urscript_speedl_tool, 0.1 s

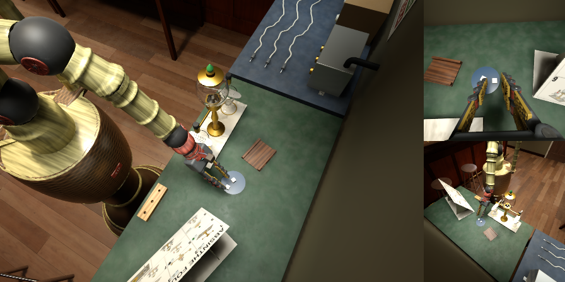R -19 932 297, 53 80 -30, -48 -1 -88, 36. Base. Camera 1862, -6 89 45, 100 6 0

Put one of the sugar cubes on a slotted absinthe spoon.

speedl(in_tool([0.002, -0.001, 0.005, 0.00, 0.00, 0.00]), a=5)
rq_move(186)
set_base([0.000, 0.000, 0.00])
